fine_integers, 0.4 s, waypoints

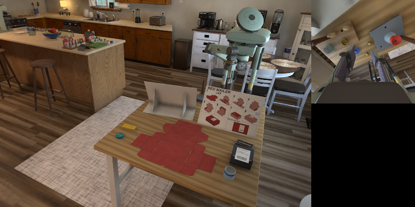R 678 -27 259, -1 0 -100, -47 -88 0, 44. Base. Camera 2434 225 927, -78 -41 -48, -47 88 2
67832,-2713,25859,-30462,7657,108,4392,0,0,0

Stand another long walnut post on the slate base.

74624,9947,26546,-30451,7784,12,4392,-6,-10,1
